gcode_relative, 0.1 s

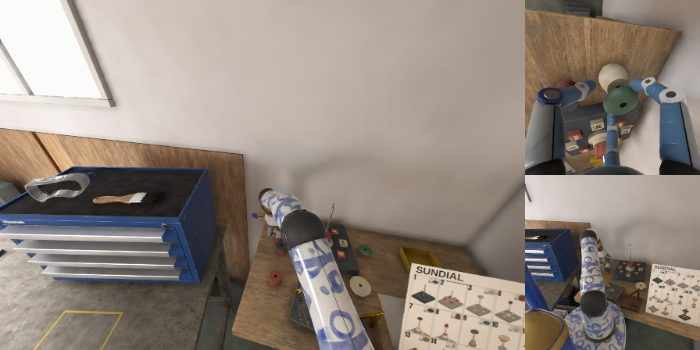R 656 240 76, 29 -16 -94, 86 -39 33, 59, tips 0 -36 146, 33 19 147, -33 19 147. Base. Camera 28 172 772, 82 19 -53, 23 -97 0

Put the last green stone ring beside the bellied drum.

G91 G1 X0.0 Y0.7 Z-4.8 A0.0 B0.0 C0.0 S43.4
M100 (index) -1.1 0.0 0.0
M100 (middle) 0.0 -1.0 0.0
